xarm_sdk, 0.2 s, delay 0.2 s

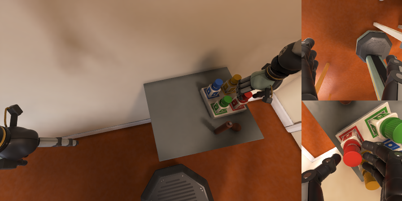R 480 -367 142, 1 1 -100, 44 90 1, 40, tips 0 -29 145, 23 27 146, 0 29 146, -23 27 146. L 411 380 277, 0 0 -100, 0 -100 0, 126, tips 0 76 145, 23 -74 147, 0 -74 147, -23 -74 147. Base. Camera 295 65 707, 41 -4 -91, -22 -97 -6
right.set_servo_cartesian([480.0, -366.7, 141.6, 179.5, 0.1, 153.8])
right.set_gripper_position(273)
right.move_thumb(0.0, -29.5, 144.8)
right.move_index(23.0, 27.0, 146.4)
right.move_middle(0.0, 28.7, 146.4)
right.move_ring(-23.0, 26.8, 146.3)
left.set_servo_cartesian([411.3, 379.7, 277.5, 180.0, 0.1, 0.0])
left.set_gripper_position(850)
left.move_thumb(0.0, 75.7, 144.9)
left.move_index(23.0, -74.1, 146.5)
left.move_middle(0.0, -74.1, 146.5)
left.move_ring(-23.0, -74.1, 146.5)
base.move(0.0, 0.0, 0.0)

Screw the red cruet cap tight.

right.set_servo_cartesian([481.1, -366.7, 142.2, 179.6, 0.4, 203.1])
right.set_gripper_position(268)
right.move_thumb(0.0, -30.1, 144.7)
right.move_index(23.0, 27.6, 146.5)
right.move_middle(0.0, 27.8, 146.2)
right.move_ring(-23.0, 27.3, 146.4)
left.set_servo_cartesian([411.2, 379.6, 277.6, 179.9, 0.1, 0.0])
base.move(0.0, -0.1, 0.0)
